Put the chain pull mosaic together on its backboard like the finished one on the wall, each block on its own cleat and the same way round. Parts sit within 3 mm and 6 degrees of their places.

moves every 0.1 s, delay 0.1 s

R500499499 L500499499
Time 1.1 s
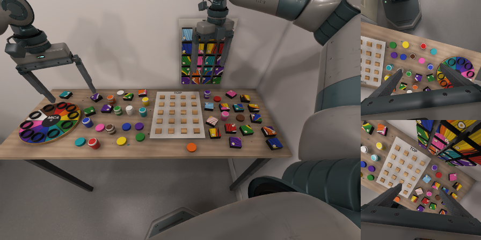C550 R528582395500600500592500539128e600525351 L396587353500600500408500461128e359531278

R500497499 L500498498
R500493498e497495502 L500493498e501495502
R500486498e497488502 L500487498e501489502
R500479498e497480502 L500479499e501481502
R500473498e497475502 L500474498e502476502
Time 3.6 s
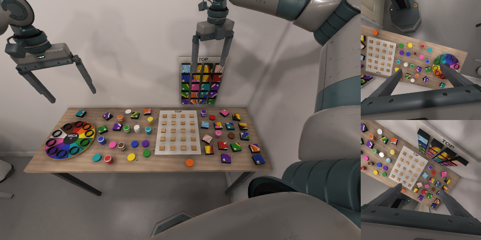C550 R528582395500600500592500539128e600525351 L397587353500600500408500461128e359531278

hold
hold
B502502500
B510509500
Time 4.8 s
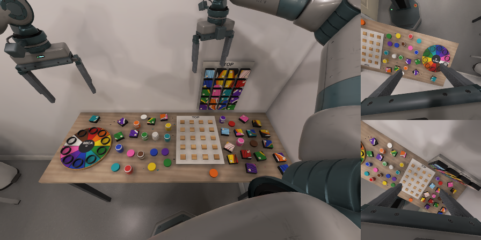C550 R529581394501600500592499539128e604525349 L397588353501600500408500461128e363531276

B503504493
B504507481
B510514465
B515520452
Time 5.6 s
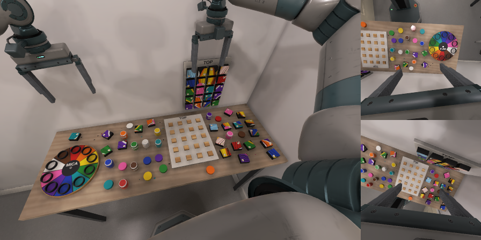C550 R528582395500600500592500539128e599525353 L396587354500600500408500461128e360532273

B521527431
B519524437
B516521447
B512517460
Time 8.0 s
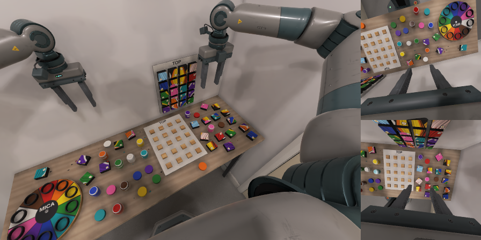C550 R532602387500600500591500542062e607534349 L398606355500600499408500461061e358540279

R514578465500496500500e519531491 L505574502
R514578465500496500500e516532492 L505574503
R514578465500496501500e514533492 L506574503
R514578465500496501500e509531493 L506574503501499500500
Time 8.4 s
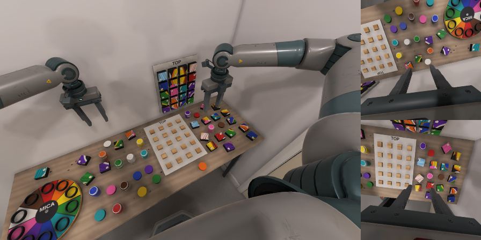C550 R537630375501600500589499546062e614545345 L400633356500600499408500461061e359554281

R515578465500496500500 L505574503
R514578466500496500500 L505574503
R513577467500496500500 L505574503
R511573472500496501500 L504570502
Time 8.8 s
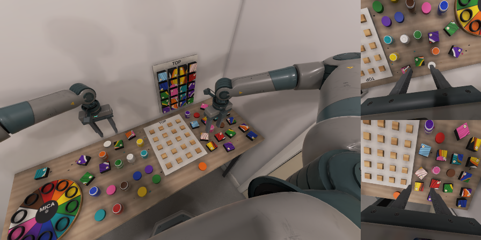C550 R542658364501600500586500551062e617556343 L402659358500600499408500460061e364568284

R509566478 L503563501
R505548486e490521504 L501547500
R502531492 L501530499
R500513497 L499514499
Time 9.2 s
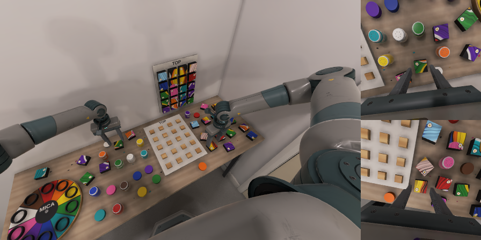C550 R545679357500600500585500553062e616566342 L403679358500600499408500460061e369581286

hold
R500500499
hold
hold
hold
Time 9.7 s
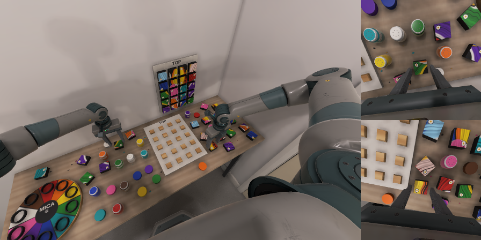C550 R545682357500600500585500553062e615567343 L403682359500600500408500460061e370583286

hold
R499497498 L499498498
hold
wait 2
R499499499
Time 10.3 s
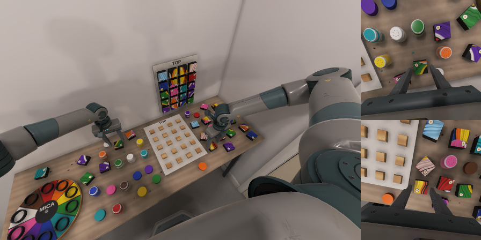C550 R545681357500600500585500553062e615567343 L403681358500600500408500460061e370583285

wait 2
R499506499
R499512500
R500516500
R500514500
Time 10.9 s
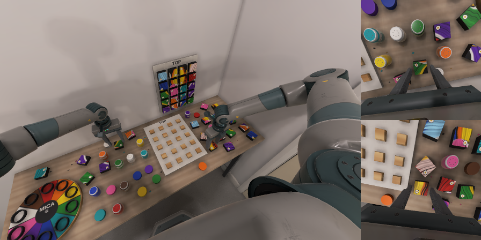C550 R545684357500600500585500553062e614568344 L403681358500600500408500460061e370583286

R500509499
R500505498501499499460
R499501498501499499460
R499500499500500500460
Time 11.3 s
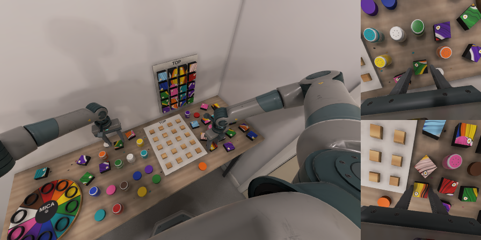C550 R545687357500600500585500553049e613570344 L403681358500600500408500460061e370583285

R499500499500500500490
R499498499500500500490 L500499499
R499491499500500500490
R498481499
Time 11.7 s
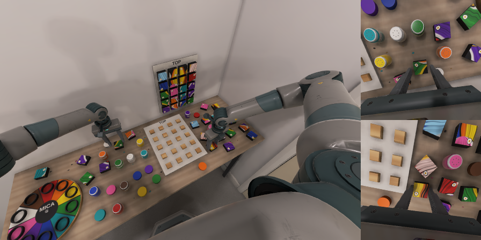C550 R545687357500600500584500554049e613570344 L403681358500600500408500460061e370583286

R492467502
R483460506
R466466514500501500500
R450479521500502499500e457495529
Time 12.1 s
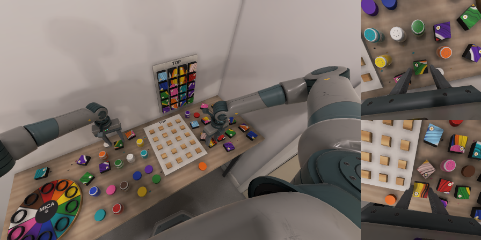C550 R541677359500600500585500553049e613567344 L403681358500600500408500460061e370583286

R436490527
R430496530500502500500
R428498531
R428499530501502501500
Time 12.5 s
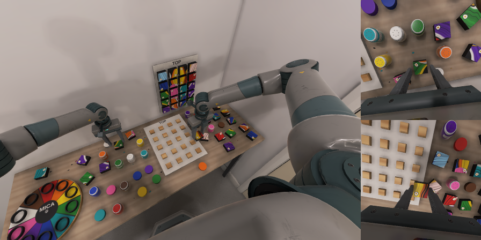C550 R520674368501600499586500551049e597566354 L403682358500600500408500460061e371583285

R429499530501502500500
R431501529501502500500
R442506524501502500500
R455511518
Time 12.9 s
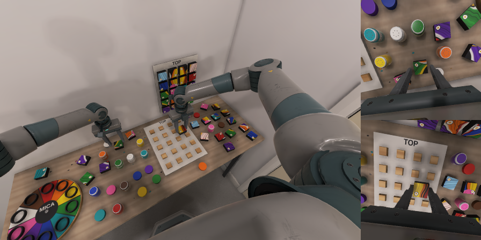C550 R496674379501600499587500549049e573570362 L403681358500600500408500460061e370583285

R474513511
R488510505
R497506501
hold
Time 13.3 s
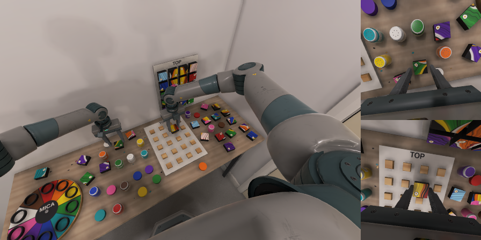C550 R487678383501600500587499549049e561573363 L403682358500600500408500460061e371583285

hold
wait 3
R501499499
R502499499
hold
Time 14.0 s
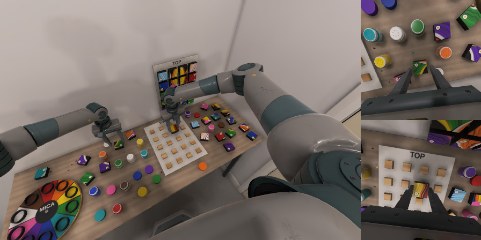C550 R487679383501600500587499549049e560574363 L403682358500600500408500460061e371583285

hold
hold
R501505500500501501500 L501506499
R501512501 L501512499
R501516501 L501516499
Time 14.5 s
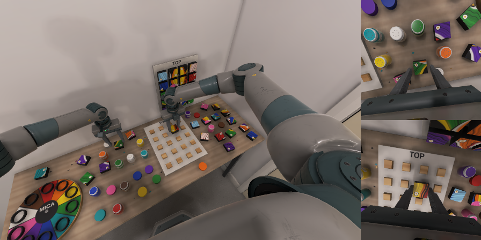C550 R487679383500600500587500548049e561574363 L403682358500600500408500460061e371583285

R500514500 L501515500
R500510499 L501510499501501500500
R500505499500500500511 L500505499501501500460
L499501499501500500460
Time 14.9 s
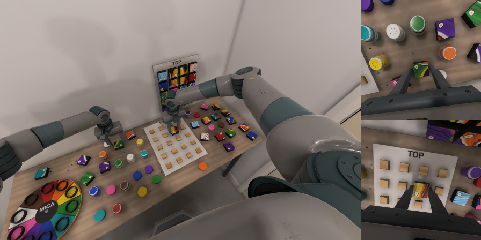C550 R487685383500600500588500548049e560577362 L403687358500600500408500460061e373586286

L499500499500500500460
R500500499 L500500499500500500490
R500498499 L500499499500500500490
R500492499e498494502 L500492499500500500490
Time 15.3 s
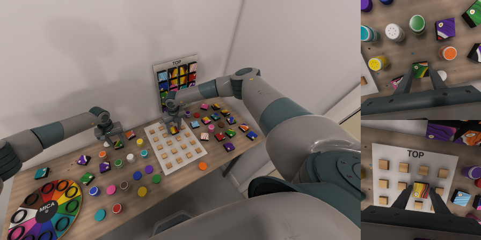C550 R487685384500600500588500548060e560578362 L403688358500600500408500460049e372587286

R501483499 L501482499500499500500
R503473498500502500500 L506468497500496500500
R510467497500506500503 L514461495500491500500
R524472495500515500500 L528466491500482500500
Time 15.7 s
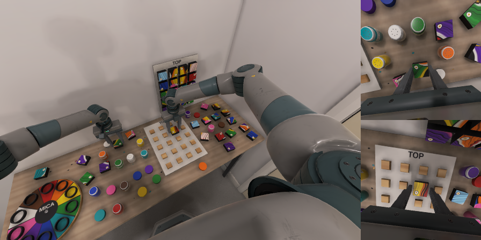C550 R487681383500600500588500547060e561574362 L404683358500600500409500459049e371584285

R542483493500526500500 L541477488500473500500
R560493491500538500500 L552489485500466500500
R572497489500546500500 L558495485500462500500e519507514
R579499488499550500500 L561498483499460500500
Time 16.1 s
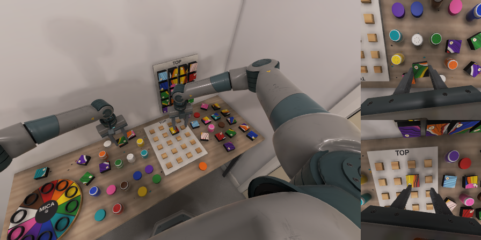C550 R500673382500600500597500522063e575570361 L416674355500600501424500435049e371581287

R581499487499551500500 L562499482500459499500
R581499487499551500500 L562499482500458499500
R580500487500552500500e565492466 L562499482500458499500
R578500487500551500500 L562499482500457499500
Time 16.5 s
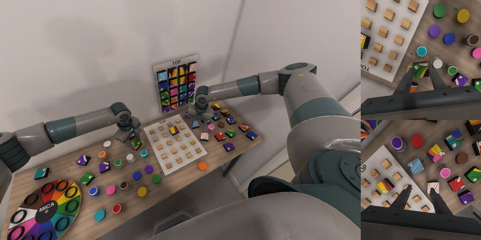C550 R527674378499600500593501463063e599569352 L437674350500600500463500407049e378585291

R575503487499549500500 L563500481500457499500
R564511489499541500500 L563501482500457500500
R549518491500532499500 L560502483500459500500
R529520495500519499500 L550507486500466500500
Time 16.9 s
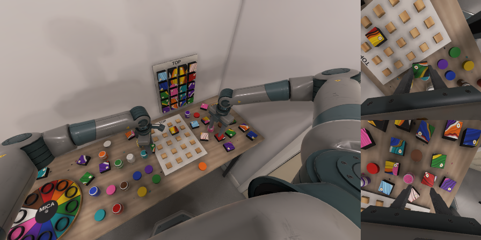C550 R552675375499600500557501418063e619566340 L458674344500600500513500401049e389592296

R513516497500509499500 L537512489501474499500
R503510498 L521513493500484499500
L510510496
hold
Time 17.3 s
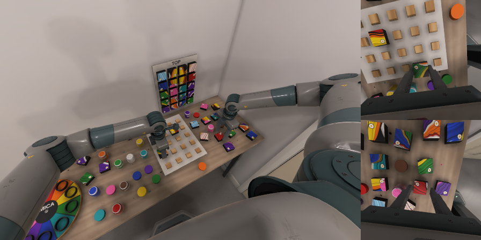C550 R560682374500600500542500409063e622568337 L473677340500600500546500411049e399599298

R500499499500500500500 L501502498501499500500
hold
hold
L499499499
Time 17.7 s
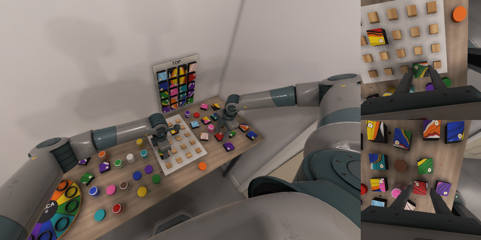C550 R560682374500600500542500409063e622568337 L474679340500600500548500412049e401600298

hold
hold
R499498498
R498498498
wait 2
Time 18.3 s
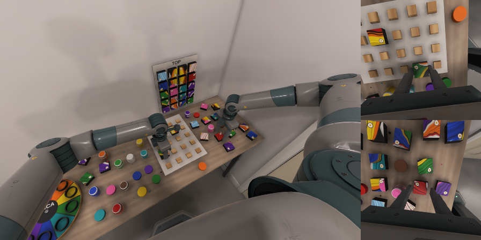C550 R560682373500600500542500409063e622568337 L474679340500600501548500412049e400600298

hold
R499505499 L499505499
R499512500 L498511499499500500500
R499515500 L498515499
R499514500 L499515499
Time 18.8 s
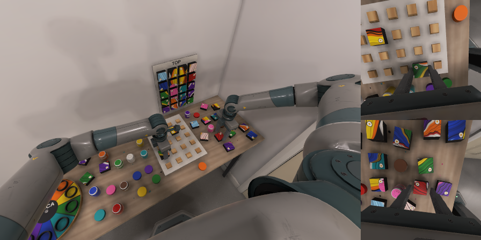C550 R560684374500600500542500409063e621569337 L474681340500600500548500412049e401601297

R499509499 L500511498
R500505498501500500460 L500506498501500500511
R500501499501500500460
R500499499500500500460
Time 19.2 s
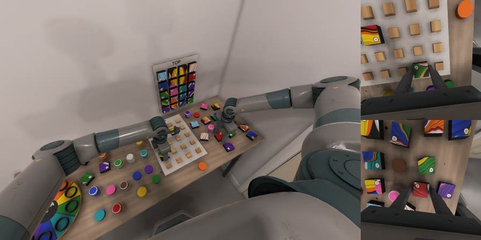C550 R559688374500600500542500409055e620571338 L474685340500600500548500412060e402603297

R500499499500500500490 L499499500500500500500
R500498499500500499490 L499498500
R499490499500500499490 L499492499
R498480499 L499485499
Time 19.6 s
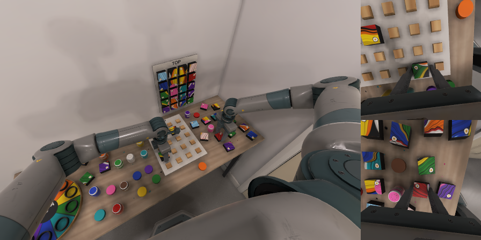C550 R560688374500600500542500409049e620571338 L473685340500600500548500412060e402603297

R494467500 L498475500500501500500
R488460502e502484502 L495468501500504500500
R475466506e490490511 L485472507500510500500
R464478510500499500500e479495519 L474481515500518501500
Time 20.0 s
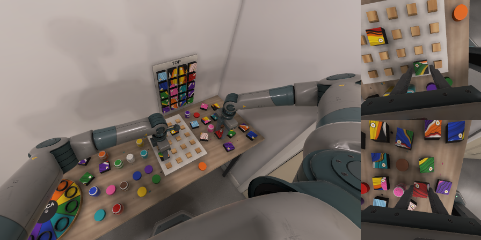C550 R558679374500600500542500409049e621568337 L473678341500600500547500412060e400600298

R454490512500498500500 L461492523499526501500
R450496514 L453496530500533501500
R449498514500498500500 L447498533500537501500
R449498514 L444498534500539501500
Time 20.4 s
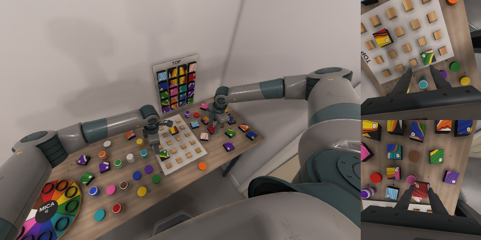C550 R544674378500600500543500410049e612567345 L462674348499600500521500402060e394592299

R449498514501498500500 L444498534500540501500
R448498514 L444499534500539501500
R448498514501498501500 L445499533501539501500
R448499514 L445499533501538501500
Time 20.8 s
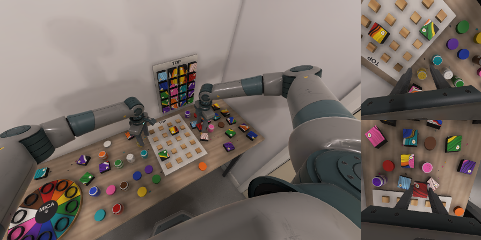C550 R527674384500600500545500411049e598570353 L443674360498600500474499403060e389585299

R449500513501498500500e450504518 L447500532501537501500
R451501512501498500500e450505516 L452503530501535500500
R459505511 L460511524501529500500
R469511508500499500500 L470517518501522501500
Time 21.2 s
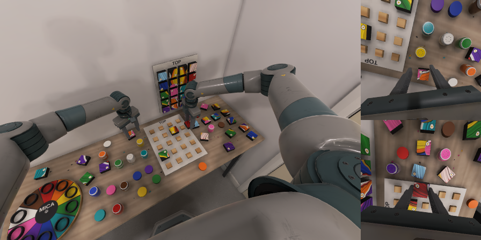C550 R509674389500600500547500412049e582572359 L425674371498600501435499424060e387582298

R482512504 L482519509501514501500
R491511501 L492515504
L497509500
R499502499
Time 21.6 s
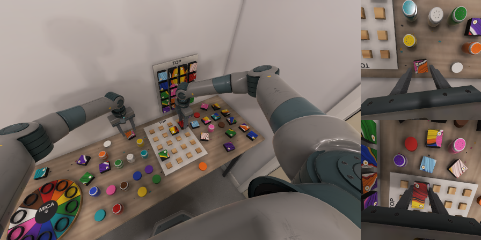C550 R501678391500600500548500412049e573575360 L417680376498600502421500439060e389584299

hold
hold
hold
R499505499500499500500 L500506498
R499512498 L501512497
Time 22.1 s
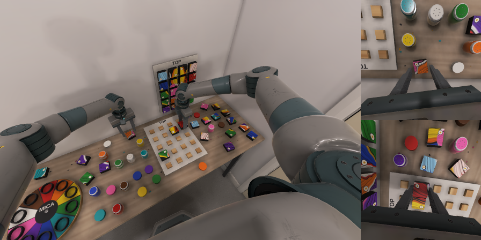C550 R501679391500600500548500412049e573576360 L417681376498600503421500439060e390585299

R499516498 L501516497
R500515498 L500515498
R500510499 L499510498
R500505499500500500511 L499505498501500500460
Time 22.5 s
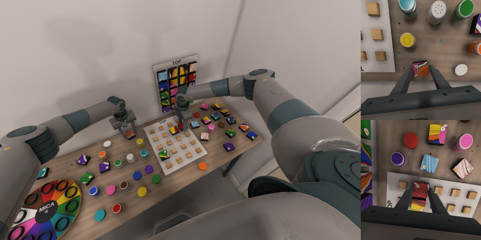C550 R501684391500600500548500413049e571579360 L417686376498600502421500439060e392588299

L499500499501500500460
L499499499500500500460
L499499499500500500490
R499498499 L500498499500500500490
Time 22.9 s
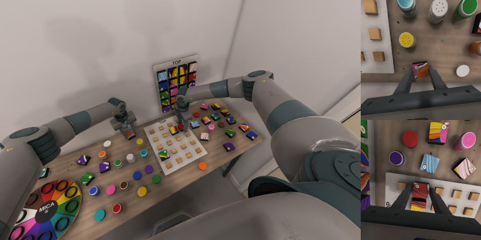C550 R501685391500600500548500412060e571579360 L417688376498600503421500439049e392588299

R500491499 L500490498500500500490
R500483499 L501480498500499500500
R503472500 L507467495500495500500
R508467502 L518460491500490500500
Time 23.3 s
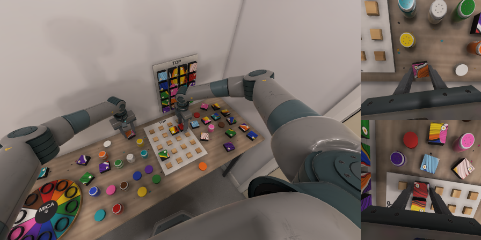C550 R501683391500600500548500413060e571578360 L417685376498600503421500439049e391587299

R524472508 L535466484500481500500
R541482515500499500500 L550478478500472500500
R560492524500498500500 L563491473500465499500
R572497529 L570496471500461499500
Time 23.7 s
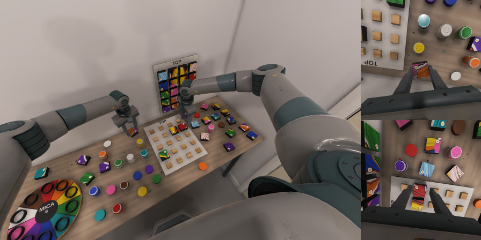C550 R508674394500600500549500413060e579573360 L427674372497600503435500424049e388582299

R579499532500498500500e539493487 L572499470500459499500
R580499532 L572499469500458500500
R579499532 L572499468499458500500
R576502530501498500500 L571499469500458499500
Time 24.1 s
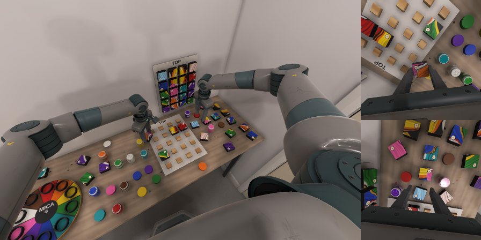C550 R533674405500600500551500414060e593570355 L451673362496600501477500403049e395585302

R564510525 L571500469500459499500
R549517519 L568502471500460499500e544524505
R529519511 L557507475500467500500
R513516505 L543511481500474500500
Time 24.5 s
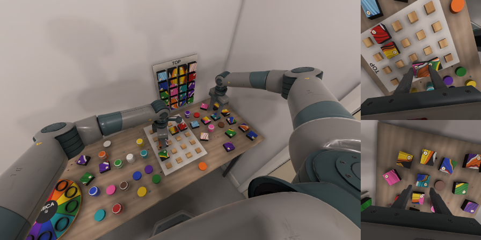C550 R556677415499600500552500415060e600572351 L476674352497600499525500403049e409592305

R503509501 L525513488500484500500
R500503499500500499500 L512511493
hold
L500502498
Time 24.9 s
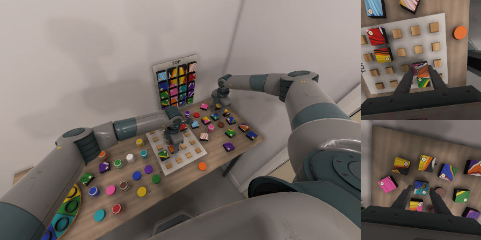C550 R560682416499600500552500415060e599574351 L487678348496600498548500412049e418598305

hold
hold
hold
R499505498 L499506499
R499512498 L499512499501500499500
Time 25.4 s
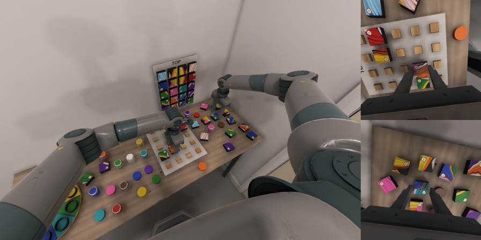C550 R560682416500600500552500415060e599574351 L487679348497600498548500412049e418598305

R499516497 L500516498
R500514498501500500500 L500514499
R499509498 L500509499
R500504499501500500460 L500505499500500500511
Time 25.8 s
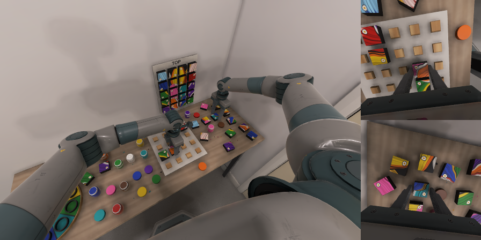C550 R560687416500600500552500415060e597577351 L487684348497600499548500412049e418600303

R500501499500500500460
R500499499500500500460 L499501498
R500499498500500500490
R500498498500500500490 L499498499
